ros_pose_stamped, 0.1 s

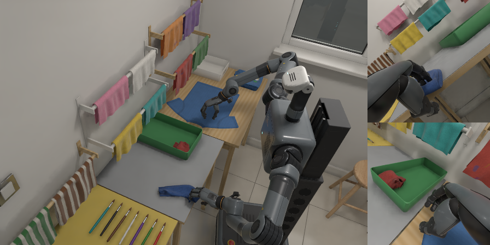R 389 -343 121, 0 26 -97, 100 -4 -1, 35, tips 17 21 123, 26 73 125, 6 73 125, -15 73 121. L 402 162 7, 46 -19 -87, -80 34 -50, 49, tips 16 -14 123, 26 -79 125, 6 -81 125, -16 -79 121. Base. Camera 465 1039 1346, 4 -73 -68, -99 -12 7
right_pose: {position: {x: 0.3888, y: -0.3426, z: 0.1211}, orientation: {x: -0.717, y: -0.685, z: -0.092, w: 0.093}}
right_gripper: {position: 0.0354}
right_thumb: {thumb_x: 0.0168, thumb_y: 0.0209, thumb_z: 0.1235}
right_index: {index_x: 0.0259, index_y: 0.0726, index_z: 0.1246}
right_middle: {middle_x: 0.0056, middle_y: 0.0728, middle_z: 0.1246}
right_ring: {ring_x: -0.0149, ring_y: 0.0730, ring_z: 0.1210}
left_pose: {position: {x: 0.4021, y: 0.1622, z: 0.0066}, orientation: {x: -0.532, y: 0.807, z: -0.214, w: 0.143}}
left_gripper: {position: 0.0495}
left_thumb: {thumb_x: 0.0165, thumb_y: -0.0144, thumb_z: 0.1231}
left_index: {index_x: 0.0265, index_y: -0.0792, index_z: 0.1246}
left_middle: {middle_x: 0.0056, middle_y: -0.0815, middle_z: 0.1250}
left_ring: {ring_x: -0.0155, ring_y: -0.0795, ring_z: 0.1209}
base: {forward: 0.0000, left: 0.0000, turn_left: 0.000}

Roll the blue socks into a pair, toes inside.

right_pose: {position: {x: 0.3894, y: -0.3421, z: 0.1208}, orientation: {x: -0.717, y: -0.685, z: -0.091, w: 0.093}}
right_gripper: {position: 0.0357}
right_thumb: {thumb_x: 0.0167, thumb_y: 0.0205, thumb_z: 0.1235}
right_index: {index_x: 0.0257, index_y: 0.0728, index_z: 0.1246}
right_middle: {middle_x: 0.0056, middle_y: 0.0721, middle_z: 0.1246}
right_ring: {ring_x: -0.0147, ring_y: 0.0723, ring_z: 0.1209}
left_pose: {position: {x: 0.4020, y: 0.1632, z: -0.0005}, orientation: {x: -0.523, y: 0.792, z: -0.265, w: 0.172}}
left_gripper: {position: 0.0470}
left_thumb: {thumb_x: 0.0167, thumb_y: -0.0150, thumb_z: 0.1231}
left_index: {index_x: 0.0260, index_y: -0.0784, index_z: 0.1245}
left_middle: {middle_x: 0.0056, middle_y: -0.0765, middle_z: 0.1250}
left_ring: {ring_x: -0.0153, ring_y: -0.0790, ring_z: 0.1209}
base: {forward: 0.0000, left: 0.0001, turn_left: 0.000}
